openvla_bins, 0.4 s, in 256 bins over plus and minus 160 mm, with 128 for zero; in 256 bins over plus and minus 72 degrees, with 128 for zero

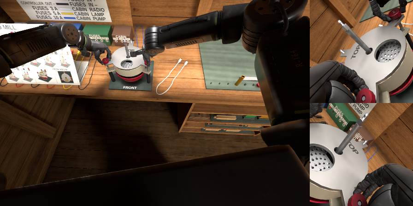R -36 -196 643, -1 50 86, -23 -84 49, 22, tips 11 20 104, 20 54 106, 5 55 105, -8 34 53, -17 33 48. L -240 -206 649, -1 50 86, -64 66 -39, 22, tips 14 -21 105, 20 -57 106, 4 -55 105, -8 -34 52, -18 -33 47. Base. Camera 1444, 0 -50 -87

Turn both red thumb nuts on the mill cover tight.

128 128 128 129 152 169 10 130 135 124 128 125 126 128 125 127 128 128 126 128 128 126 128 127 129 127 153 169 12 127 125 127 128 132 126 128 130 127 128 128 126 128 127 126 128 128 128
